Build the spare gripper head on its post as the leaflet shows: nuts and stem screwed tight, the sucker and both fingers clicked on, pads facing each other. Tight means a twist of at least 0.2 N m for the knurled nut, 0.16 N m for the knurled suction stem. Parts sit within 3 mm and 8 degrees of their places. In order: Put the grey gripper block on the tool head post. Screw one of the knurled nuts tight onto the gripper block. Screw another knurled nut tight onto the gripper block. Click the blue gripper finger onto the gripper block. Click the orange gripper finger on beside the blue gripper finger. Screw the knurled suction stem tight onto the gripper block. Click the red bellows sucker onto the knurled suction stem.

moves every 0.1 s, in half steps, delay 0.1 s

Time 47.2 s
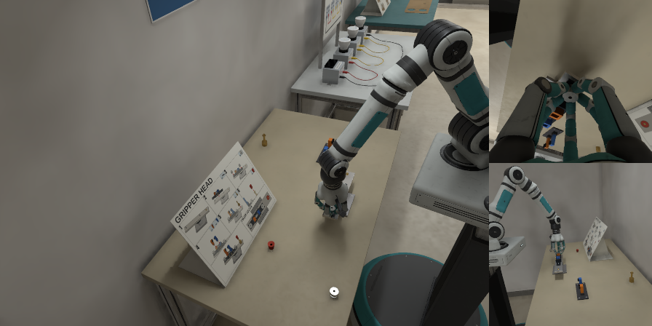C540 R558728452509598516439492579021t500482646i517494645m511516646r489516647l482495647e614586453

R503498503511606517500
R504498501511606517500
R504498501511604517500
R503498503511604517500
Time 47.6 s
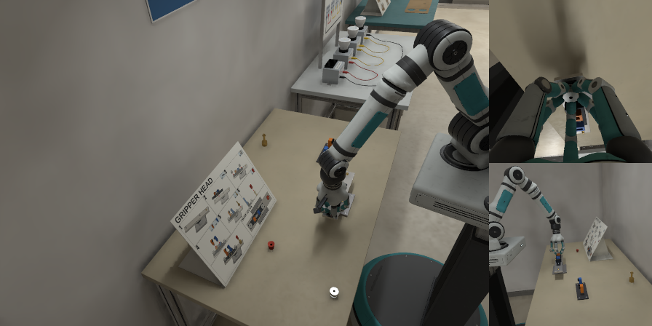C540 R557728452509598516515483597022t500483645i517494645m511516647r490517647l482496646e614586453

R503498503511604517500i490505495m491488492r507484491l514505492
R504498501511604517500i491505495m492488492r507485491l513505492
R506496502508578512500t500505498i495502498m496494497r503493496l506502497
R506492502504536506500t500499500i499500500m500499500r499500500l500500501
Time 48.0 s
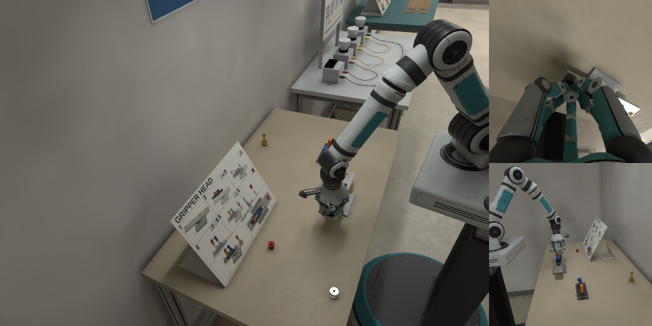C540 R557728452509598516579483559022t500483645i518494646m512516647r490517647l482496645e614586453

R506488502501482498500i500500499m500501500r499500500l499500501
R504488501496434488500r499501500l499500500
R504490501494406483500t500500499i500501499m500501499l500500499
R502494501492398482500t500500499i501500500m501502500r499502500l499500499
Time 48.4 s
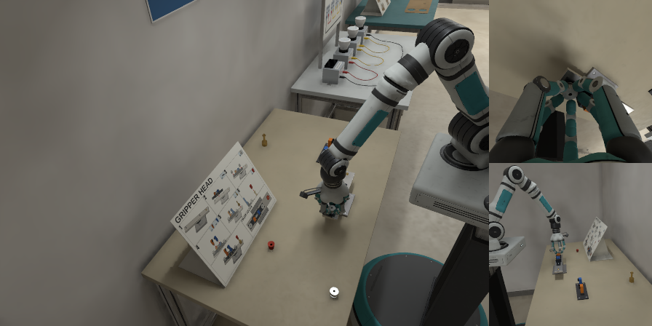C540 R557726452509598517563481576025t500480646i519493646m512516647r489518647l480495647e615585453

R504496501489396483500t500497499i504498500m503504500r498504500l497499499
R504498501489394483500i504498500r498503500
R502498501490394481500i502499500
R501498498492396482500i501500500r498501500
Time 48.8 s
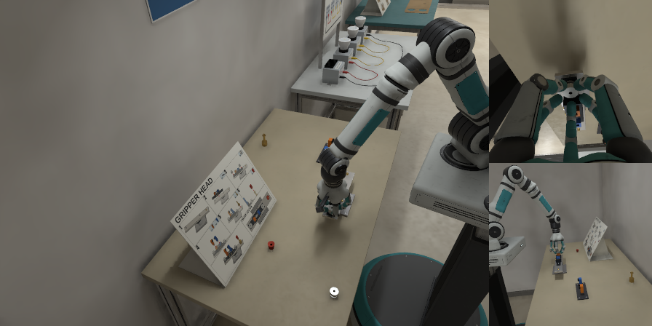C540 R558726452509598517478485596033t500477645i522492646m515520647r487521647l477494646e615585453

R503498499491396484500t500499501i501500501l499499501
R504498501489396483500r499500500l499498501
R502498501490396481500t500499501i501500501
R502498501492396482500i501500500
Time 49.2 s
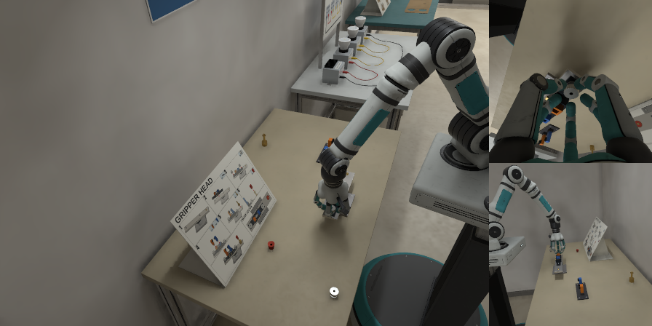C540 R558726452509598517421497561034t500476646i523492646m515520647r486521647l476493647e616585453

R502498501492396482500t500499500
R502498501490394481500
R502498501490394481500
R504500501489396483500
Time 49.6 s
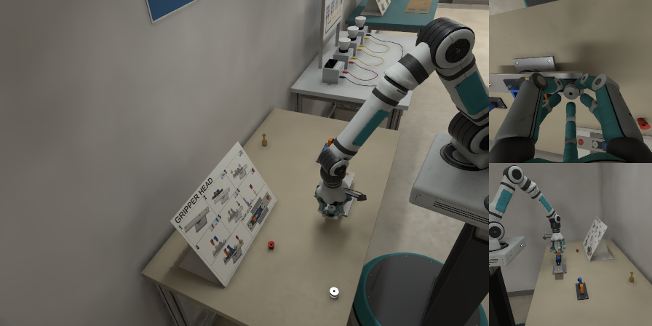C540 R557726452509598517404513476035t500475646i524492646m515521647r486521647l476492647e615585453

R504498501491396484500r499499500
R502498501491396484500
R503498499492396482500
R502498501490396481500
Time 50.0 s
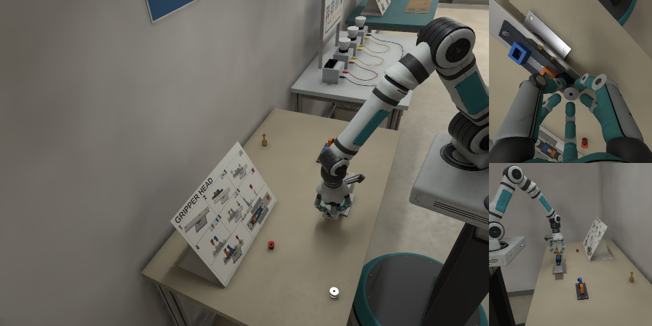C540 R558726452509598517451519415035t500475646i524492646m515521647r485520647l476492647e615585453

R502498501490394481500
R504498501491394484500
R504498500491396484500
R502498501492396482500
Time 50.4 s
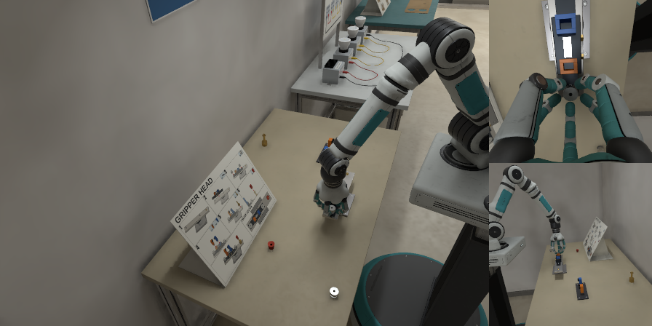C540 R558726452509598517519515403035t500475646i524492646m515521647r485520647l476492647e615585453

R502498501490396481500
R502498501490396481500
R504498501491396484500
R504500501491396484500
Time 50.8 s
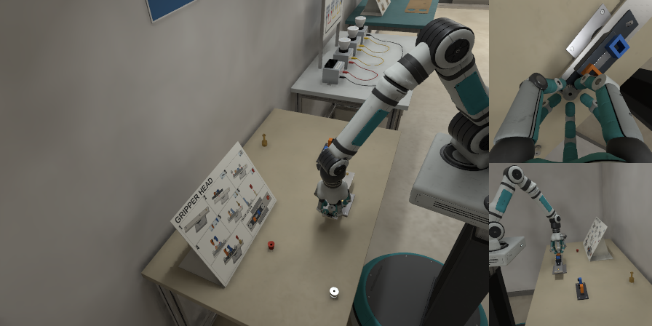C540 R557726452509598517583502445035t500475646i524492646m515521647r485520647l476492647e615585453

R502504501490396481500
R502508501491404484500
R502506501495442492500
hold
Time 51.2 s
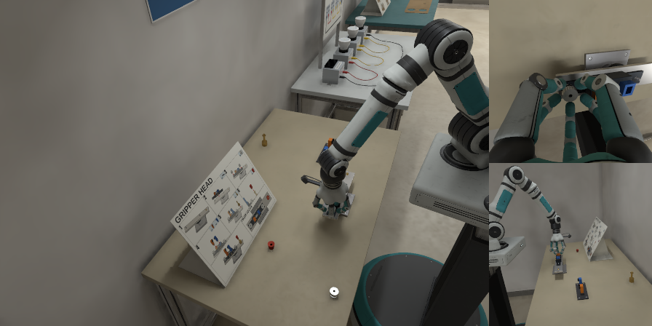C540 R558727452509598517598488515034t500475646i524492646m514520647r485520647l476492647e614585452

hold
Rm501499500r501500500
R504500501t500503500i497501500m499497500r503497500l504501500
R504502501t500507500i496502500m498496500r503496500l505502500
Rt500504500i496502500m498496500r503496500
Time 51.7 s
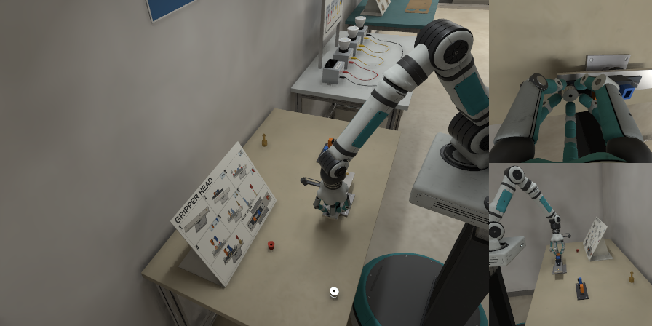C540 R558727452509598517598488516031t500476646i523492646m513519646r486519647l478493647e614585452

R504502501499506502500t500504500i496502500m498496500r503496500l505502500
R504500501502542507500t500499500i495501500m499498500r503496500l501500500
R504500501506580513500i498501500m501500500
R502500501509596516500t500504498i495502497m496495497r503495497l507501497
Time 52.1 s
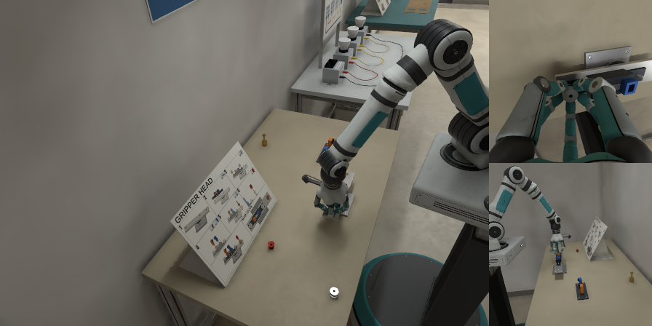C540 R558728452509598516600492495024t500479647i519493647m512516647r489516647l480494647e614585453

R502500501511600517500t500509496i490504494m493491494r505491494l513503493
R502498501510600519500t500512494i486505491m491488491r507487491l517505490
R501498503508600518500i487505492m491489493l516504491
R501498503508600518500i487506492r505487493
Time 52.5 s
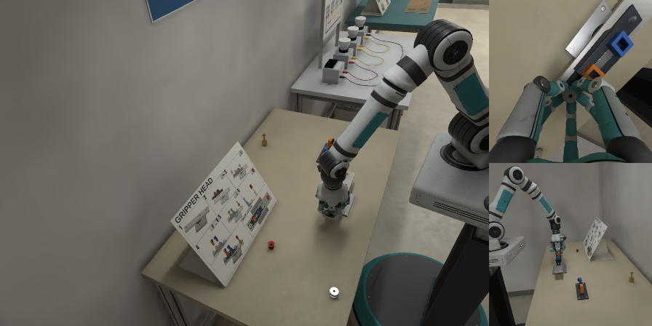C540 R558728452509598517570506429021t500480646i518493646m511514645r491515646l482495646e614586452

R503498503508600518500
R503496503508600518500
R503496503511600517500
R503496503511600517500i488505493m493490494r505487493
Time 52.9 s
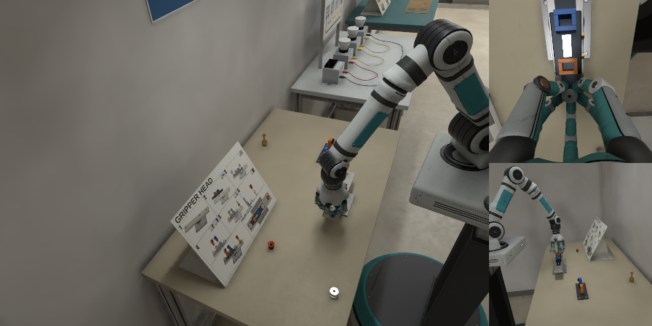C540 R558728452509598516501516401021t500480646i518494646m510514645r490515646l481494647e614586453

R503496503511600517500
R503496503511600517500
R503498503511602517500
R503498503510604519500
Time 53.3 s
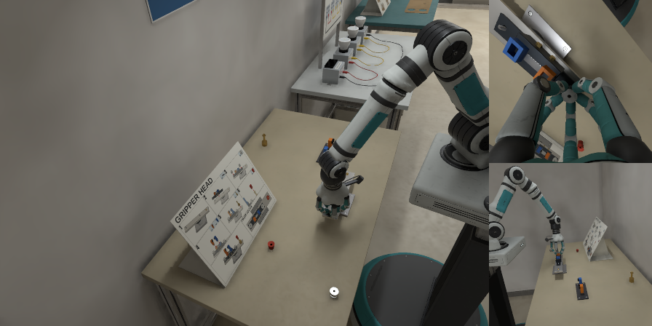C540 R557728452509598517425517437021t500480646i517494645m510514645r490515646l481494647e614586452

R505496504510606519500i489504494m495491495r505486493l517505491
R505496504511606517500
R505498504511604517500
R505498504511604517500
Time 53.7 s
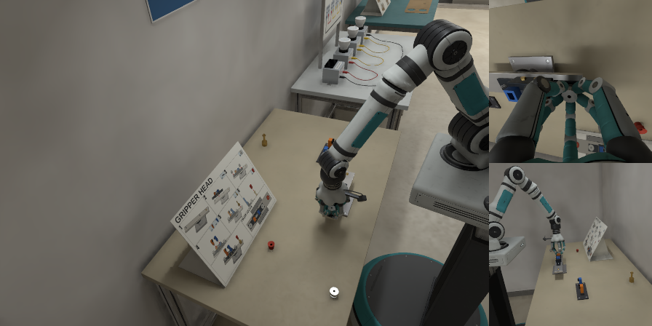C540 R557728452509598516400509501021t500480646i517495645m510514645r489515647l481494647e614586453

R506498502511604517500
R506498502511606517500
R506498502511606517500i490502496r505485491l517505490
R506498502511604517500
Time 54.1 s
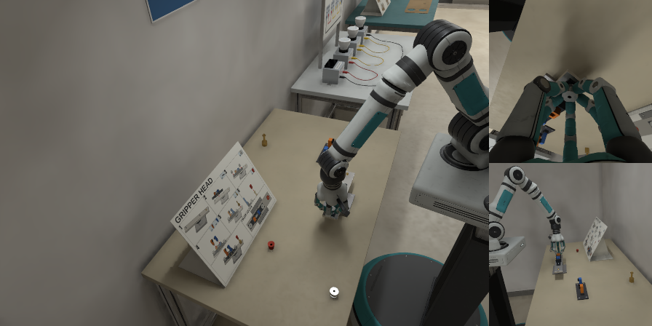C540 R557728452509598516430494571021t500481646i517495644m510515645r489515647l481494647e614586453

R506498502511604517500
R506498502511606517500m494489494r506484490l517506489
R506498502511606517500
R504500501511606517500
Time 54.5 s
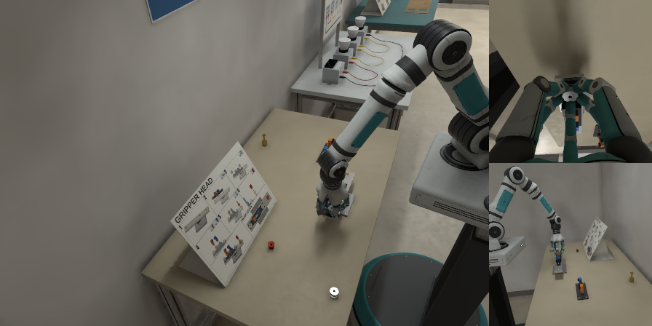C540 R557728452509598516502483599021t500481645i518495645m511515646r489515647l482494647e614586453

R504498501511604517500
R504498501510604519500
R504498501511598517500t500507497i491501496m494491495r505488493l512504494
R504494501507562509500t500502499i497501498m498497498r501496498l504501498
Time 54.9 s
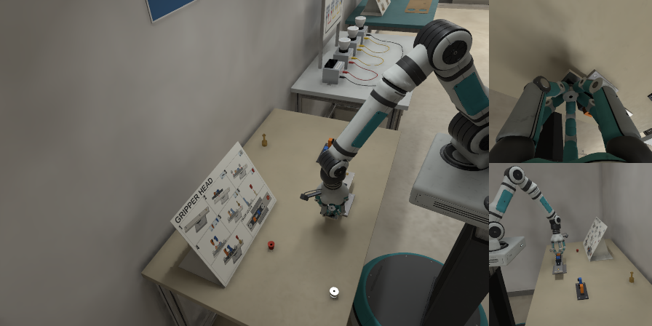C540 R558728452509598516573483566021t500481645i519495646m512515647r490515647l483495646e614586453

R504490501502514501500t500500499i500500499m499501500r499500501l500500501
R504488501498462493500t500500499m499501499r499500500l499500500
R502488501494420487500t500500499i500500499m500501500r499501500
R502492501491402484500m501501500l500501499
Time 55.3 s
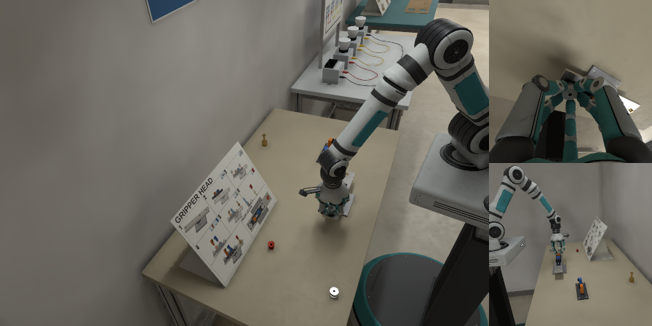C540 R558727452509598517571482568024t500479645i520495646m511516646r489516647l480494647e615585453

R502496501489398483500t500498500i503499500m502503500r498503500l498499499
R502498501489400483500t500497500m502503500l497499499
R504498501491400484500
R504498501491398484500m502503500r498503500l497499501
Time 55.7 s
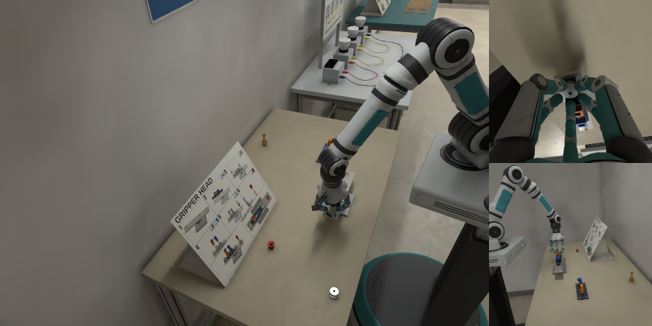C540 R558726452509598517492484598030t500476645i522494645m513518647r487519647l478493645e615585453

R503498499492398482500t500499501i501499501
R502498501492400482500t500499501i501499501
R502498501491400484500i501499501
R502498501491400484500i501499500
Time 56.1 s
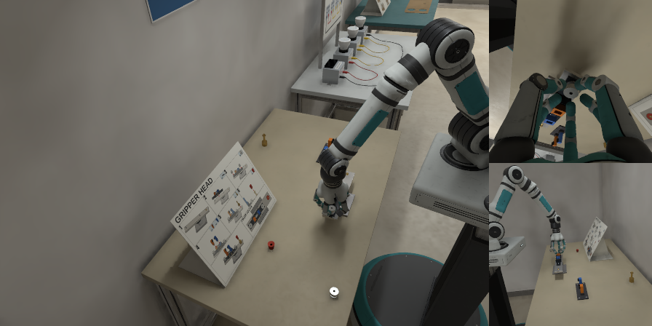C540 R558726452509598517425495566034t500475646i523493646m515520646r486521647l477493647e615585453

R502498501492400482500
R502498501490398481500
R503498499489398483500t500499500
R504498501491400484500
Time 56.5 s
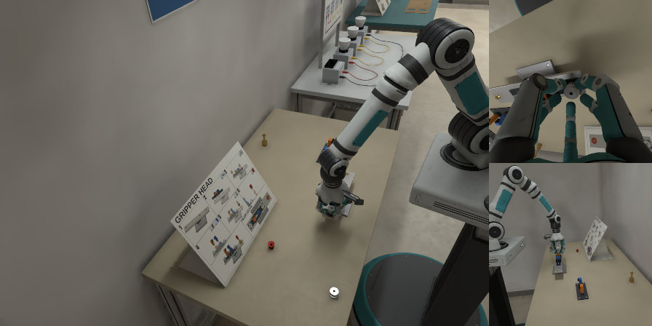C540 R558726452509598517400508505034t500475646i524492646m515520646r486521647l476493647e615585453

R504498501491400484500
R502498501491400484500
R502498501491400484500
R503498499492398482500
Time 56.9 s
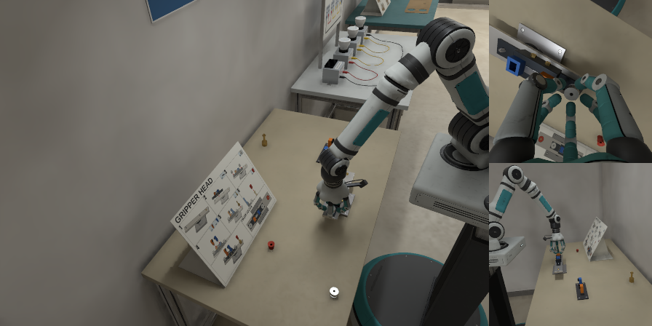C540 R558726452508598517426518435035t500474646i524492646m515520646r486521647l476493647e615585453

R502498501492398482500
R502498501491400484500
R504498501491400484500
R504498501491398484500
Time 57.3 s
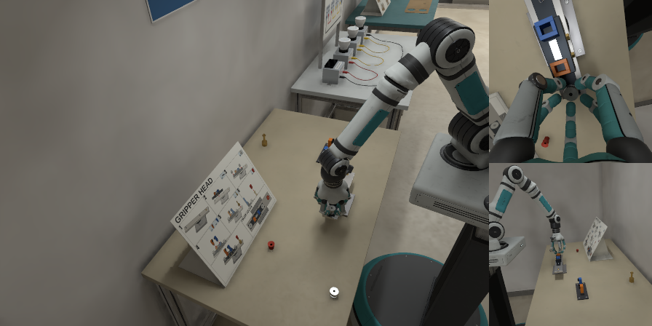C540 R558726452508598517494518402035t500474646i524492646m515520646r486521647l476493647e615585453

R502502501491398484500
R502508501491402484500
R502506501494434487500
R504502501498474495500
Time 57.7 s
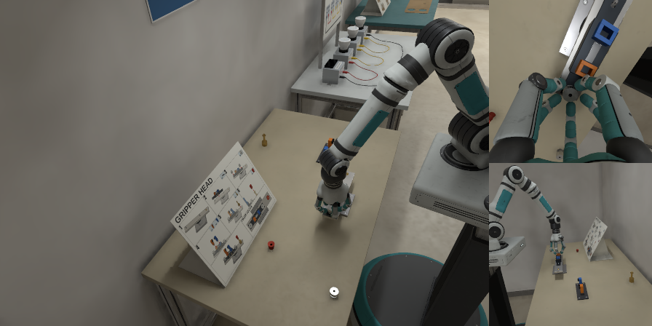C540 R558727452509598517565507424035t500474646i522494645m515520646r486521647l476493647e615585453

Ri503498502
R504500501i503497502
Ri503498502m500499500r501498500l501500500
R504504501t500504500i498500501m497497500r503495499l504501500
R503506503500500500500t500507500i497500501m497496500r503495500l505501500
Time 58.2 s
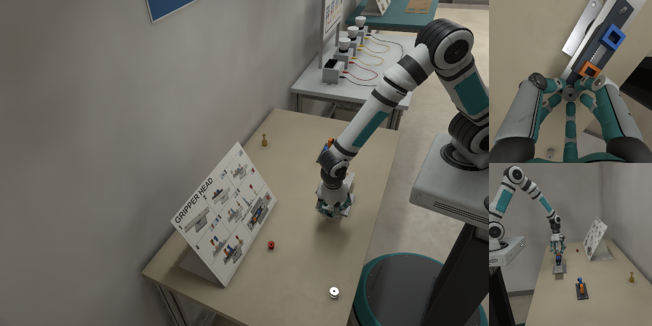C540 R558727452509598517566507426033t500475646i522494646m514520647r486519647l477493647e614585453

Rt500505501i496501501m497496500r503495500l505501500
R502506501499504502500t500504500i496501500m497496500r503496500l505502500
R504504501502536507500t500504500i500499500m497496500r500500499l500500499
R504504501506576513500t500506497i492502495m495493495r505492495l509503495
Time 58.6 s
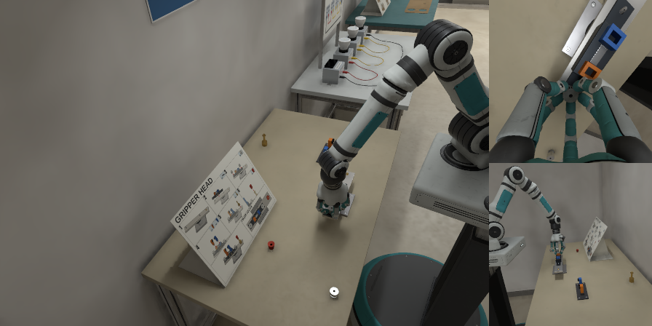C540 R557727452509598517563508423024t500480647i519494647m512516647r489517647l481494647e614586452

R504504501508600518500t500512493i482507489m489486489r510483489l518505489
R504502501508606518500t500518488i475509483m485480483r515477483l526508483
R504502501508606518500t500517489i476509484m486481485r514478484l525508484
R503500503510606519500l524508484
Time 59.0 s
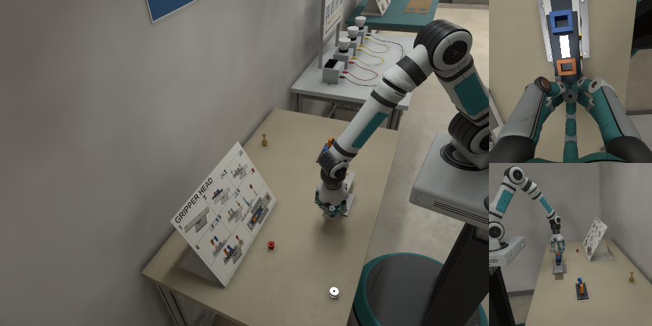C540 R558728452509598517486518403020t500482646i517493645m511514645r490516646l482494646e614586453

R504500501510604519500i478511486m487482487r513478485
R502500501511604517500
R503500503511604517500
R503500503510604519500
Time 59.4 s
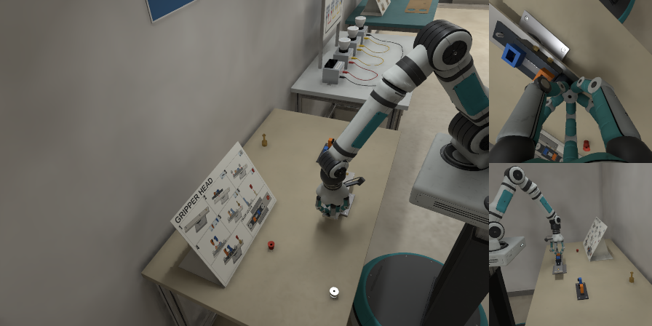C540 R558728452509598517426518435020t500481646i516493645m510514645r490515646l482494646e614586452

R503500503510604519500
R503500503511606517500
R503500503511606517500i480511487r513477483l525508483
R503500503512604518500
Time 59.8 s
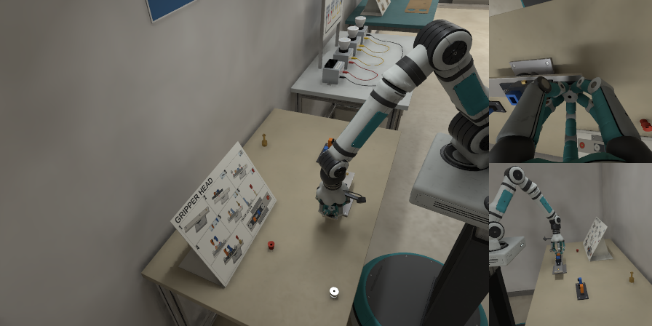C540 R558728452509598516401508508020t500482645i516493645m510514645r490516647l482495647e614586453

R503500503512604518500
R503500503510606519500t500516491i481513487r512476483l526507483
R503500503510606519500
R503500503511604517500r512475481l526508482
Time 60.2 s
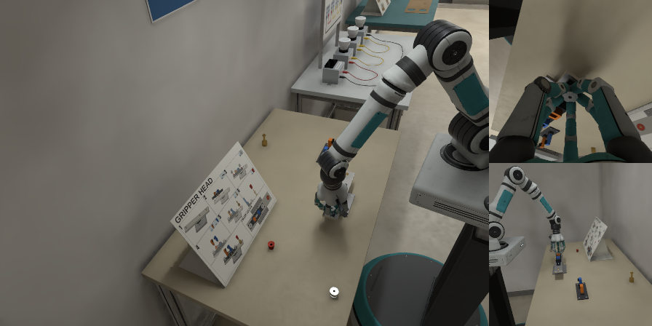C540 R558728452509598516435493576020t500483645i516494644m511515645r490516647l482494646e614586453

R503500503511604517500
R503500503512606518500i482513488m485481485r512474481
R503500503511604517500i482515488r509473482l526503483
R505500504508570512500i483515488m481486486r505471482l528498483
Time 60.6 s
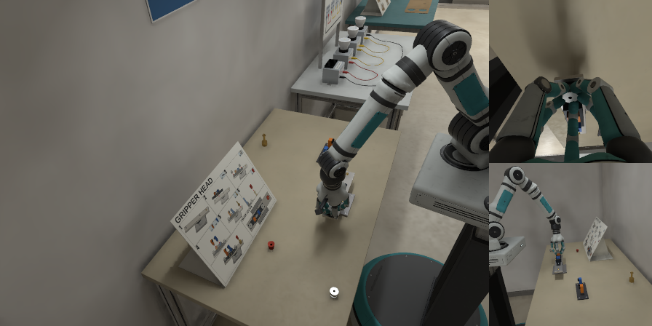C540 R557728452509598516508483598020t500483645i514493644m514511645r495519646l481500646e614586453

R507498503505530504500i485517488m480490487r502469482l529493483
R506498502502508501500i486519489m479491488r501469482l529491484
Ri486520488m478492487r501468481l529490483
Rt500514493i485513490m481492490r506473483l527496485
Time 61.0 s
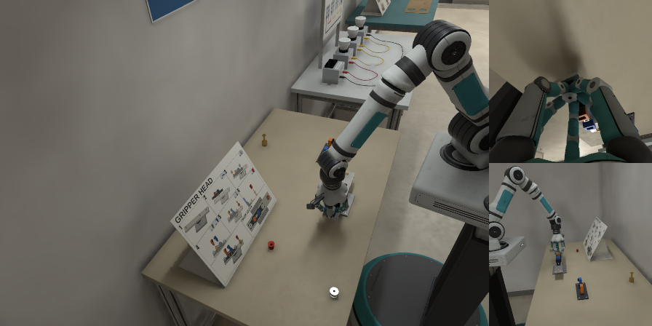C540 R557728452509598516530482594020t500482645i515492645m514510645r495518646l481500646e614586453

Rt500506497i494505496m493496496r503490495l511499495
Rt500500499i499498500m501499500r501501500l500502500
Rm501500500r500501500
Rt500499500i500499500r499500500l500500499
